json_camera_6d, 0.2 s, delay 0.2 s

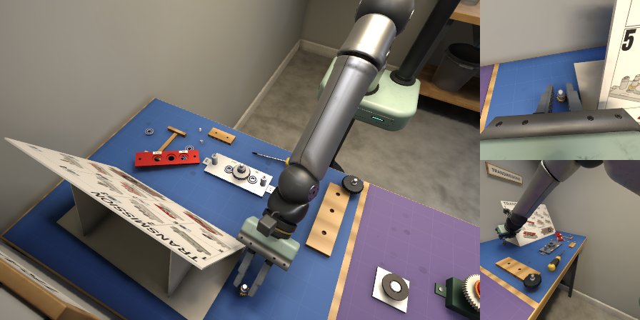R 12 245 540, -45 89 8, -84 -45 30, 23. Camera 1496, 5 -61 -79
{"arm": {"position": [0.012, 0.245, 0.540], "rotation": [-0.303, -0.071, -0.950, -0.842, -0.446, 0.302], "gripper": 0.023}}

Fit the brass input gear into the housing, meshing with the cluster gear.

{"arm": {"position": [0.011, 0.248, 0.543], "rotation": [-0.308, -0.073, -0.949, -0.838, -0.452, 0.307], "gripper": 0.023}}
